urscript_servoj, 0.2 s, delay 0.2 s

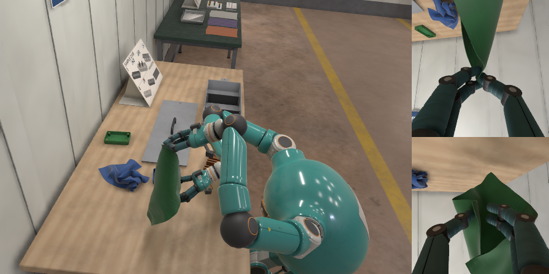R joints 128 51 -78 134 37 -88 7, 519 30 160, 85 30 -43, -33 94 0, 19, tips 0 -18 145, 12 19 146, -12 17 147. L joints 153 65 -64 107 -101 92 153, 535 70 415, 83 -16 -53, 22 98 4, 0, tips 0 2 145, 12 -6 148, -12 2 145. Torso joints 336. Base. Camera 421 941 1087, 0 -81 -58, -99 -6 8
servoj([2.2325, 0.8847, -1.3662, 2.3378, 0.6462, -1.5366, 0.1267]) # right
rq_move(217) # right
set_thumb([0.000, -0.018, 0.145]) # right
set_index([0.012, 0.019, 0.146]) # right
set_middle([-0.012, 0.017, 0.147]) # right
servoj([2.6693, 1.1317, -1.1205, 1.8751, -1.7666, 1.5984, 2.6756]) # left
rq_move(255) # left
set_thumb([0.000, 0.002, 0.145]) # left
set_index([0.012, -0.006, 0.148]) # left
set_middle([-0.012, 0.002, 0.145]) # left
set_torso([0.336])
set_base([0.000, 0.000, 0.0000])

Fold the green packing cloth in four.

servoj([2.2252, 0.8996, -1.3667, 2.3399, 0.6410, -1.5252, 0.1194]) # right
rq_move(245) # right
set_thumb([0.000, -0.010, 0.145]) # right
set_index([0.012, 0.012, 0.146]) # right
set_middle([-0.012, 0.009, 0.147]) # right
servoj([2.6695, 1.1317, -1.1204, 1.8750, -1.7665, 1.5987, 2.6767]) # left
set_thumb([0.000, -0.025, 0.126]) # left
set_index([0.012, 0.021, 0.133]) # left
set_middle([-0.012, 0.020, 0.133]) # left
set_base([0.000, 0.000, -0.0002])
